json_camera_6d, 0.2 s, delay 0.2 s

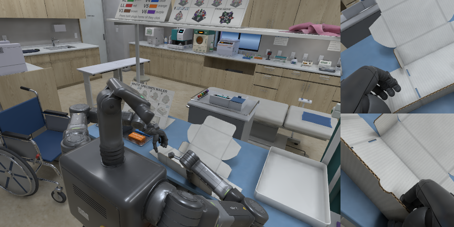R 109 345 1040, -7 91 41, 49 -33 81, 0, tips 16 36 123, 21 50 125, 4 47 122, -11 44 119, -28 49 110. L -53 192 1104, 12 96 27, -65 28 -70, 50, tips 15 -14 125, 21 -80 125, 4 -79 126, -12 -80 122, -27 -81 110. Base. Camera 788, 4 -89 -45
{"right": {"position": [0.109, 0.345, 1.040], "rotation": [-0.871, -0.258, 0.417, 0.485, -0.330, 0.810], "gripper": 0.000, "thumb": [0.016, 0.036, 0.123], "index": [0.021, 0.050, 0.125], "middle": [0.004, 0.047, 0.122], "ring": [-0.011, 0.044, 0.119], "little": [-0.028, 0.049, 0.110]}, "left": {"position": [-0.053, 0.192, 1.104], "rotation": [0.746, 0.091, -0.660, -0.655, 0.282, -0.701], "gripper": 0.050, "thumb": [0.015, -0.014, 0.125], "index": [0.021, -0.080, 0.125], "middle": [0.004, -0.079, 0.126], "ring": [-0.012, -0.080, 0.122], "little": [-0.027, -0.081, 0.110]}, "base": [0.000, 0.000, 0.000]}

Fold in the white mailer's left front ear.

{"right": {"position": [0.106, 0.351, 1.042], "rotation": [-0.875, -0.254, 0.413, 0.479, -0.323, 0.816], "gripper": 0.000, "thumb": [0.018, 0.068, 0.107], "index": [0.019, 0.031, 0.115], "middle": [0.005, 0.042, 0.120], "ring": [-0.012, 0.045, 0.119], "little": [-0.028, 0.049, 0.110]}, "left": {"position": [-0.101, 0.256, 1.097], "rotation": [0.749, 0.166, -0.641, -0.662, 0.190, -0.725], "gripper": 0.050, "thumb": [0.015, -0.014, 0.125], "index": [0.021, -0.079, 0.125], "middle": [0.004, -0.079, 0.126], "ring": [-0.012, -0.080, 0.122], "little": [-0.028, -0.080, 0.110]}, "base": [0.000, 0.000, 0.000]}
